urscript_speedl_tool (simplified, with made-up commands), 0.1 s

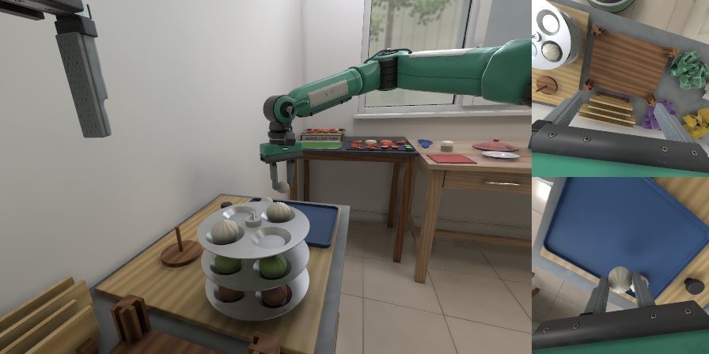R 35 241 670, 0 100 0, -93 0 -37, 36. L -156 12 146, 0 100 0, -27 0 -96, 110. Base. Camera 1164, -2 31 95, 100 5 0

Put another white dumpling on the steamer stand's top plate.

right: speedl(in_tool([0.191, 0.086, -0.105, 0.02, -0.02, 0.18]), a=5)
right: rq_move(173)
left: speedl(in_tool([0.002, 0.004, 0.000, 0.00, 0.00, 0.00]), a=5)
left: rq_move(0)
set_base([0.000, 0.000, 0.00])
